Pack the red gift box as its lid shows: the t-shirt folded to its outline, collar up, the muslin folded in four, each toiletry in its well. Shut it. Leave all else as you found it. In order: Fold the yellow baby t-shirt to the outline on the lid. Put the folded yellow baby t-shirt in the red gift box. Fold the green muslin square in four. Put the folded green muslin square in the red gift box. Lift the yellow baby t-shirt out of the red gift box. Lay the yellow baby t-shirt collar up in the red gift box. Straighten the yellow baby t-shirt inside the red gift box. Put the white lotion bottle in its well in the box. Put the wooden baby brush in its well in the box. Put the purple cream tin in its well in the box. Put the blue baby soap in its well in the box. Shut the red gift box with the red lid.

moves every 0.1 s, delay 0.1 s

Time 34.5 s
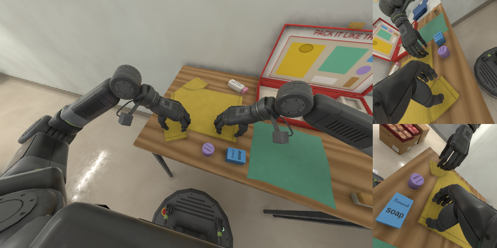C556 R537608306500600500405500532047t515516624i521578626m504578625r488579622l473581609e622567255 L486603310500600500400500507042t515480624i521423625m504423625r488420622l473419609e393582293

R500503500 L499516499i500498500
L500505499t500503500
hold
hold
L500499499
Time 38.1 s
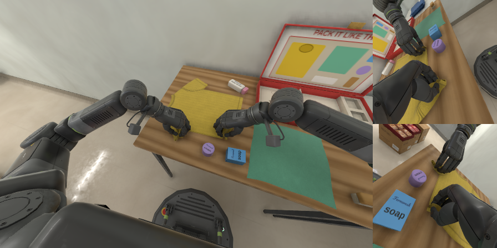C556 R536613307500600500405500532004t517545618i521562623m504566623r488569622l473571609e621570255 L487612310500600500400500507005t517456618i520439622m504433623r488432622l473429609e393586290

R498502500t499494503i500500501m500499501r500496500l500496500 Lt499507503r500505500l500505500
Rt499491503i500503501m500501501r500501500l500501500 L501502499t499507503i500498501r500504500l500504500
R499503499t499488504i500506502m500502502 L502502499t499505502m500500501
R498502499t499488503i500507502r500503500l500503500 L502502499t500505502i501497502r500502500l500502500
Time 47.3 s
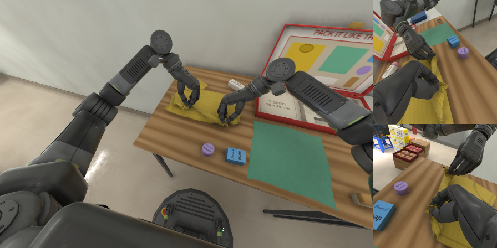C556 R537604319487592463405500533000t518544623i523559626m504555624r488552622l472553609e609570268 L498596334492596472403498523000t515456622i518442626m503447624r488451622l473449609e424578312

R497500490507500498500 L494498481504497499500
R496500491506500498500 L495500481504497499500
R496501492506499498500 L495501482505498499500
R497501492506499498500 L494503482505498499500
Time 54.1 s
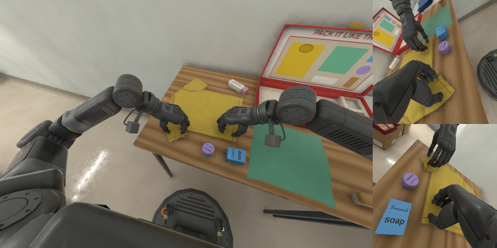C556 R538608307500600500415500553032t515525624i521571625m504572625r488573622l472574610e623568252 L486607310499600500400499494037t515479624i521427625m504427625r488427622l473425609e392584290

R502499499500517500500 L499498499501488500500t500497500
R502499499500517500500t500502500m500498500r500498500l500498500 L499497500501487500500t500493498i500504499m500504499r500502500l500502500
R502500499500518500500i500498500 L499497500500487500500t500500501i500501500m500501500
R503500500500518500500r500498500l501498500 L499497500500487500500t500495500i500503500m500502500r500502500l500502500
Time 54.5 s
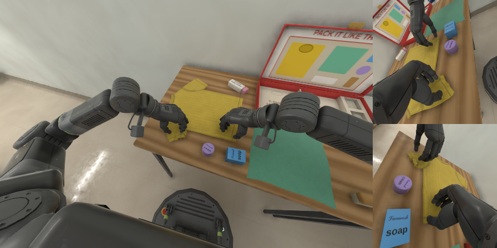C556 R539608307500600500430500572033t515523625i521571626m504571626r488571622l472573610e624568251 L486606310500600500403500476027t515473623i521430625m504430625r488429622l473427609e391584289

R502499499500518500500t500505499i500497499m500498499e499499502 L499498499500488500500t500503501i500500501
R502499499500518500500t500502500i500497500m500497500r500498500l500498500 L500497499500487500500t500497499i500501500r500502500l500502500
R502499499500518500500t500503500i500497500m500499500 L500497499500487500500t501492498i500504499m500503499l500502500
R502500499500518500500t501509498i500494499m500497499r500498500l500498500 L500497500500487500500t500501500i500501500m501500500r500502500l500503500
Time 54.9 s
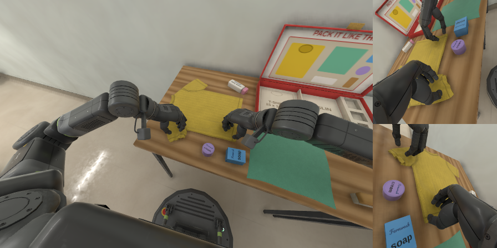C556 R540608307500600500451500587027t515526624i521568625m504568625r488569622l472571610e623569252 L485605310500600500409500458026t515472624i521431625m504431625r488431622l473429609e391584289

R503499500500518500500t500501500i500499500m500499500r500498500 L500497500500488500500t500497500i500502500m500501500l500502500
R502500499500518500500t501506498i500496499m500497499r500498500l500497500 L499497500501488500500t499503502i500500501m500501501r500502500l500502500
R502500499500517500500t500497502i500501501m500499501r500498500 L499497499501488500500t500499500i500501500m500501500
R502500499500517500500t500501500i500499500r500498500 L499498499500488500500t501492498i500505499m500503499r500503500l500502500
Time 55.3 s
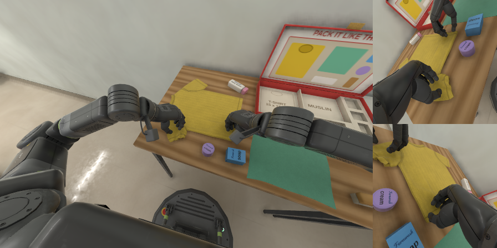C556 R541608307500600500475500597019t516531623i521564625m504566625r488567622l472568610e621571254 L485604311500600500418500443022t515470624i521433625m504433625r488433622l472431609e392585290

R502499499500516500500t500508498i500495499m500498499 L500498499500489500500t500499500i500501500m500501500
R502499499500515500500t499500500i500499500m500499500r500498500l500498500 L500497499500489500500t500495499i500503500m500502500l500502500
R502499499500514500500t500503500i500498500m500498500e492500511 L500497499500490500500t499504502i500500501
R502500499500514500500t500496502i500502501 L500497499500491500500t500499500i500501500r500501500l500502500
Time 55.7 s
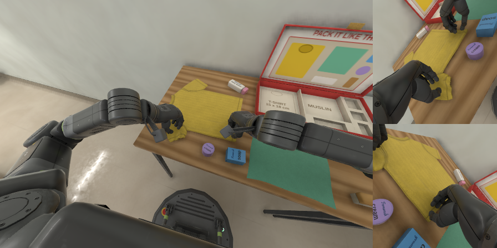C556 R542608307500600501497499600015t515534623i521562625m504565625r488564622l472567610e618573258 L485604311500600500428500430016t516466623i521436625m504435625r488436622l472433609e394586291

R502500499500513500500t500499500i500499500m499500500r500499500 L500498500500491501500t500493498i500505499m500503499
R501499499500511500500t501506498i500496499m500498499 L500498501500492501500t500499500i500501500m499500500
R501499500500507500500t500499500i500501500m500499500 Lt500503500m500501500
Ri500502500 Lt500506502
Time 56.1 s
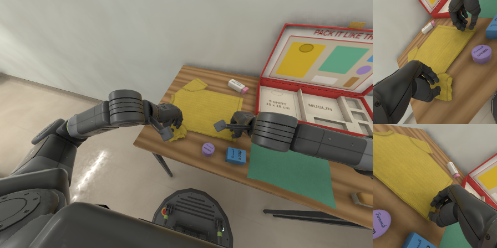C556 R543608307499600501515499599012t516535623i521560625m504563625r488563622l472566610e615573261 L485603311499600500437499422011t515464623i521438625m504436625r488436622l472435609e397587293

R500499499 Lt500504501
hold
hold
hold
R500500499500501500500 L500501498500502500500
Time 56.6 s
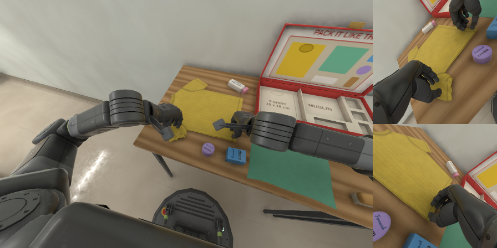C556 R543608307500600501516499599016t515532624i521563625m504563625r488563622l472566610e615573262 L485603311499600500437499422017t515469625i521437625m504437625r488436622l472435609e398587294

R500501499500502500500 L500504496500505500500
R500502499499503500500 L500505495500508500500
R500501499499503499500 L500506494500509500500
R501501499500504499500 L500506494500509499500
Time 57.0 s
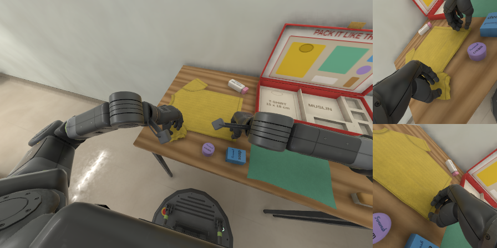C556 R543609307500600500519500598016t515532624i521563625m504563625r488563622l472566610e614574263 L485605309499600500430499429017t515469625i521437625m504437625r488436622l472435609e395587291

R501502498500504500500t500499500 L500507493500509499500l500499500
R500503498500503500500 L500507494501508499500
R500503499 L500508494501506500500
R500503500500501500500 L500508496
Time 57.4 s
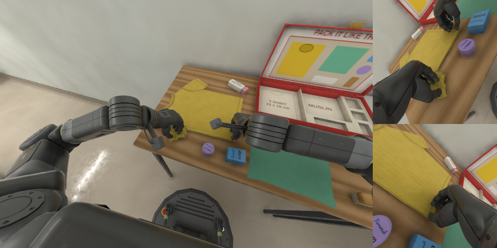C556 R543610307500600500523500597017t515531624i521563625m504563625r488563622l472566610e613575263 L485608307500600500423500436017t515469625i521437625m504437625r488436622l472434609e392587289

R500503499 L500508497500501500500
L500505498
hold
hold
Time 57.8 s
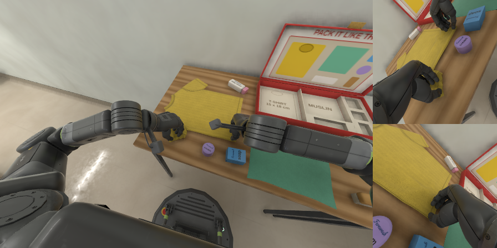C556 R543611307500600499524500597017t515531624i521563625m504563625r488563622l472566610e613575263 L485611306500600500422500438017t515469625i521437625m504437625r488436622l472434609e391588286

hold
R501500499 L500500499
R501502499 L500502500
R500504499 L500504499
R500505499 L500504499
R500505499 L500504499
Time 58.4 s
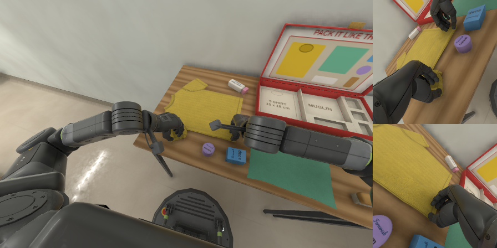C556 R543612307500600500524500597017t515531624i521563625m504563625r488563622l472566610e613576263 L485612307500600501422501438017t515469625i521438625m504437625r488436622l472434609e391588286

R500504499t500500501 Lt500501500i500499500m500500501
R500503499t501502500r500496500l500496500 L500502500
Rt501506499i500498500m500499500r500495500l500495500
R501502499t501508498i500496499m500498500l501495500
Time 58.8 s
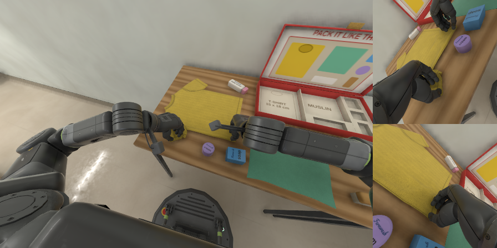C556 R543612307500600500524500597017t515531624i521563625m504563625r488562622l472565610e613576264 L485612307500600501422501438017t515469624i521437625m504437625r488436622l472434609e391588287

Rt501506499i500497500
R500501499t500501500i500499500r500498500 Lm500499500
R500501499l500499500 Lt500501500
Rt500498500r500498500l500498500
Rt500497501 L500501499i500498501m499498501
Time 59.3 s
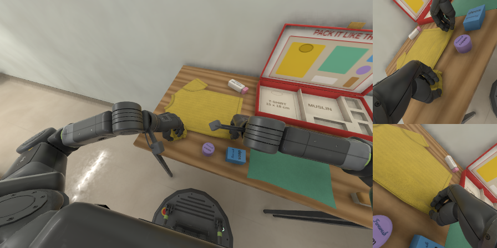C556 R543612307500600500524500597009t515536623i521560625m504560624r488557622l473559610e613576263 L485612307500600501422501438017t515470624i521437625m504437625r488436622l472434609e391588286

hold
Ri500501501
Rt500498501
R500501499501500500500
R500502498504500499500r500499500l500499500 L500502500500500499500i501498500
R500502498505500499500t500499500m500499501 Lm501499500
R500503498504500499500
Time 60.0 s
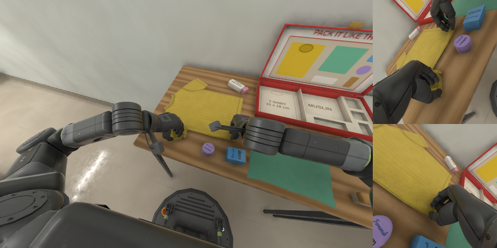C556 R543612307501600502524497597011t515535624i521560625m504560625r488556622l473558610e613577263 L485612307501600501422501438017t515470624i521438625m503437625r488436622l472434609e390588286

L500502500500500500500t500501501
hold
R501502500 Lr500502500l500502500
Rm500501500r500502500l500502500 Lt500491498i499505499m500503500r500506500l500506500
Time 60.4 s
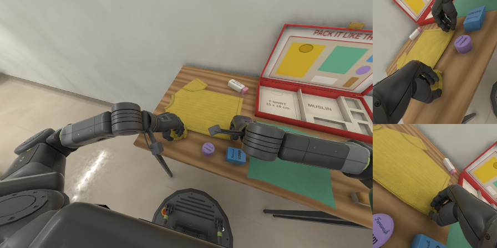C556 R543612307502600506524494597010t515535624i521561625m504560625r488555622l473557610e613577263 L485612307502600501422502438018t515470625i522436625m504436625r488436622l472434609e390588286

Rt500497501m500502500r500505500l500505500 Lt501484495i499509498m500505499
Ri500501500r500507500l500506500 Lt501483494i499509497m500505498
Rt500498501i500499500m500501500r500504500l500504500 Lt501487495i500507498m500504498r500503500l500503500
Ri500499500 L500502499t501494498
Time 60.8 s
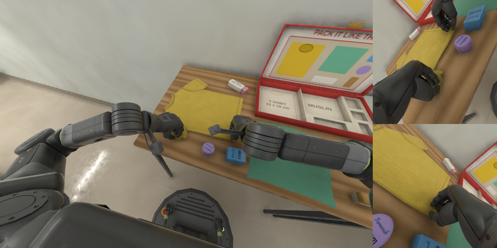C556 R543612307501600506524494597011t515535624i521561625m504561625r488560622l473561610e613577263 L485612307502600501422502438000t516457621i521443624m504441624r488442622l472440609e390588285

R501502500m500499500 Lm500502500
Rt500498501 L501502499t501496499
Lt501498499i499503499l500501500
Rt500498501 Lt500500501i499502500m500500501r500501500
Rt500501500i500499500r500496500l500497500 Lt501498500i500503500m500500501
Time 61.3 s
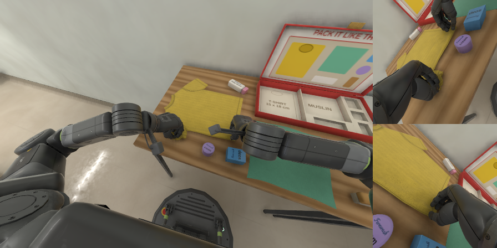C556 R543612307501600506524494597011t515534624i521560625m504560625r488561622l473563610e613577263 L485612307502600501422502438000t515456621i521443624m504443623r488444622l472442609e390588285

Rt501505499i500497499m500499500r500493500l500493500 Lt501496499m500501500l500501500
Rt501510497i500494498m500497499 L500503499t501497499i500503499r500502500l500502500
R501502500t501508497 Lt500499500i500502500m500501500
Rt501508497i500496499m500497499 L500502499t501498499i500503499
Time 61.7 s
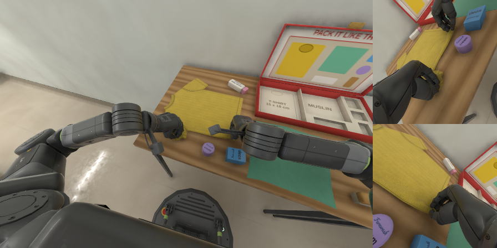C556 R543612307502600506524494597002t516540623i521556624m504558625r488555622l472557610e613577263 L485612307502600502422503438000t515457622i521444624m504443624r488446622l472444609e390588285

R501501500t501511496i500494498m500497499 Lt501494498i500504499m500501500
R500502500t501512496i500493498m500497499 Lt501495498
Rr500499500 Lm500501500
Rt501510496l500499500 Lt501496499
Rt501508497i499494498r500498500 L500503499i500503499
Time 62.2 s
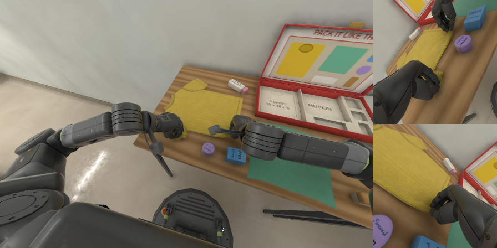C556 R543612308502600506524494597000t516542622i521556625m504556624r488554622l473556610e613577263 L485612307502600501422503438000t515457622i521445624m504444624r488446622l472444609e390588285

Rt501511495i499492497m500497499 Lt501493497i499505498m500502499r500501500l501501500
R501503500t501513495i499491497 Lt502487495i499508497m500503499
Rt502518492i499488496m500495499 L501502499t502482492i499511496m500505498
R501502500t503523489i499486495m500494498 Lt503478489i499513495m500506498
Rt503524488i499485494l500499500 Li499514495l500501500
Rt503525488m501494497r500499500l500498500 L500503500m500505498r500501500
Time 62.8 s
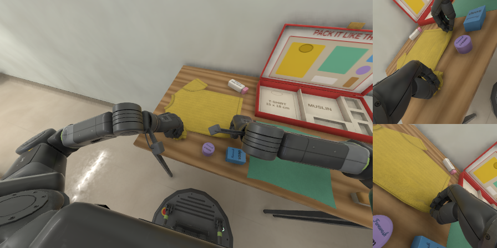C556 R543612308501600506524493597000t516542623i521556625m504555624r488552622l472555610e613577263 L485612307502600501422502438000t514451620i520446624m504447623r488447622l473445609e391589286

Ri499485493m501494497
L500502500500500501500t505482491i500514494r500502500l500501500
Ri500484493 Lm501505498
R501503500 Ll500501500
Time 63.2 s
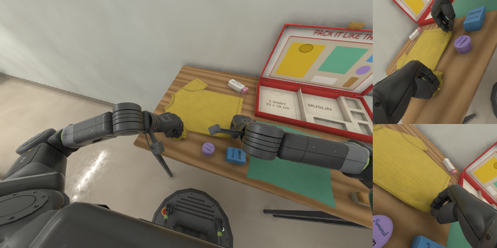C556 R543612308501600506524493597000t515543622i519556625m504555624r488551622l472553610e613577263 L486612307502600501422502438000t514451620i520446624m504447623r488448622l473446609e391589286

hold
Lm500506498l500501500
hold
Lt505481490
Li499514494
Lt505481490r500501500
R501502500498500500500 L500499502499499501500
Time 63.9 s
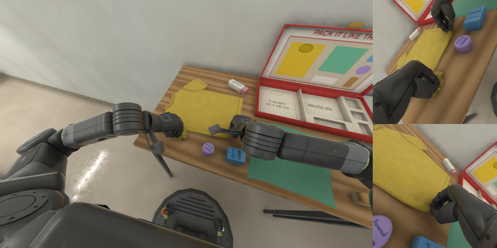C556 R543612308502600506524493597000t516543623i522556625m504554624r488551622l472553610e613577263 L485612307502600502422502438000t514451621i521447624m504448624r488450622l473448609e391589286

R501500502496500501500 L501493505497498502500
R501499503494500502500 L503489508496497502500
R502498503494500502500 L504486509496497502500
R502496503495500501500t502524488m500495498 L503486509497497502500t505481490l500501500
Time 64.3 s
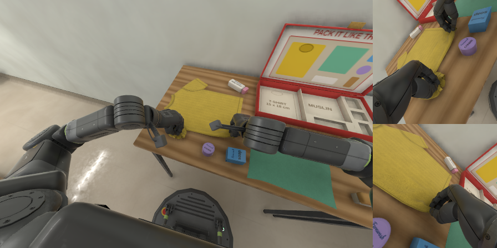C556 R543612308500600501524499597000t516543622i522556625m504554624r488551622l472553610e613576263 L486609309499600498424498436000t513451620i521446625m504448624r488450622l473448609e393588289

R502496503495500501500 L503486509497497502500
R501495503495500502500 L504486510497497502500
R501496503495500502500t503524488r500499500l500499500 L504487511496497502500i499515493m501506497
R501496503496500502500m501495498 L504488512496497503500
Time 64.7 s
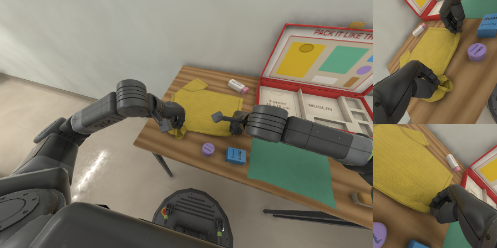C556 R544611309498600493524507597000t516544622i522556625m504553623r488551622l472553610e613575263 L487604313497600493426493433000t513451620i521446625m504447624r488450622l472449609e398587294

R502496503496500502500 L504489513496497503500
R502496503495500502500i497483493 L505490513497497502500
R502496504495500501500 L505491514497497502500
R501497504495500501500t503524488i498482493 L505492514497497502500
